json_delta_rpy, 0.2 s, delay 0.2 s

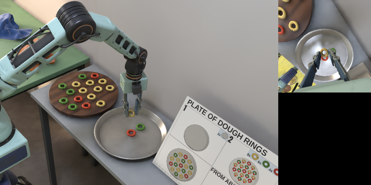R 563 -104 86, -1 -1 -100, 90 -43 0, 33. Base. Camera -238 -874 1110, 57 52 -64, 71 -70 6

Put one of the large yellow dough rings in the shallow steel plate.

{"arm": {"position": {"x": -3.5, "y": -29.6, "z": -13.7}, "rotation": {"roll": 0.1, "pitch": 0.0, "yaw": 1.4}, "grip": 0.22}}
